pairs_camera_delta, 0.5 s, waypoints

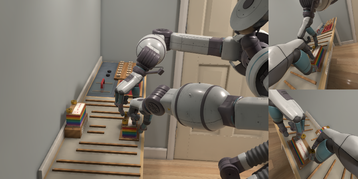R -33 94 1477, -4 95 31, -85 14 -51, 11, tips 24 35 153, 24 79 155, 9 55 87. L 14 144 1373, -16 80 58, 51 57 -65, 16, tips 22 -32 153, 23 -84 155, 9 -54 93. Base. Camera 681, 4 -94 -35

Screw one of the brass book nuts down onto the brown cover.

R: position x=+0 y=+0 z=+0 rotation rx=+0.0 ry=+0.1 rz=+0.0 grip=-8 thumb thumb_x=-20 thumb_y=+7 thumb_z=+0 index index_x=+18 index_y=-6 index_z=+0 middle middle_x=+0 middle_y=+0 middle_z=+0 | L: position x=+0 y=+3 z=+1 rotation rx=-0.5 ry=+0.1 rz=-0.3 grip=+1 thumb thumb_x=+0 thumb_y=+0 thumb_z=+0 index index_x=+0 index_y=+0 index_z=+1 middle middle_x=-1 middle_y=+0 middle_z=-1
